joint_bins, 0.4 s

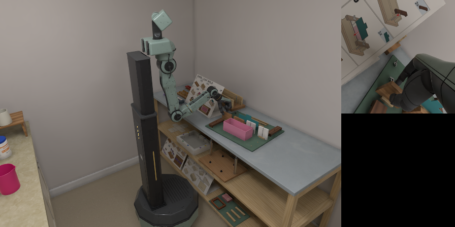R joints 5 1 118 3 -79 -21, 577 -30 83, 9 -18 -98, 97 22 5, 13, tips 20 33 148, 20 78 150, 8 52 90, -14 48 79. Torso joints 711. Base. Camera -575 -1562 1080, 35 81 -47, 91 -42 -5

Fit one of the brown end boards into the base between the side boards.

128 128 128 128 128 128 8 127 133 128 129 122 128 128 128 128 128 128 128 128 128 128 128
